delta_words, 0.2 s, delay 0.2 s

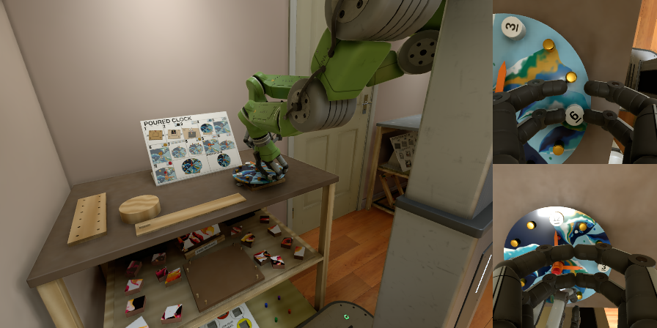R 35 258 881, -3 100 6, 85 0 53, 0, tips 18 -7 130, 18 6 130, -18 7 130, -18 -6 130. L 89 328 764, 29 93 23, 62 0 -79, 16, tips 18 17 130, 18 -16 131, -18 -17 131, -18 17 131. Base. Camera 1211, -2 34 94, 100 5 0

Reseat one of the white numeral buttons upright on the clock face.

R left 19 down 13 near 28 tipaway 0t500502499i500497499m500497499r500502499 L right 0 open 1t500500500i500500500m500507497r500493497 B500500500
